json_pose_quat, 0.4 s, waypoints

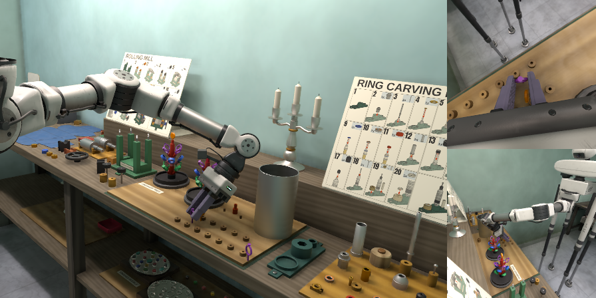R 662 -149 37, -57 30 -77, 47 88 0, 22. Camera -34 -705 461, 80 54 -27, 58 -81 7
{"arm": {"position": [0.662, -0.149, 0.037], "rotation": [0.332, -0.226, -0.912, -0.084], "gripper": 0.022}}

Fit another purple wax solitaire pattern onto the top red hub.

{"arm": {"position": [0.663, -0.149, 0.046], "rotation": [0.331, -0.231, -0.911, -0.081]}}
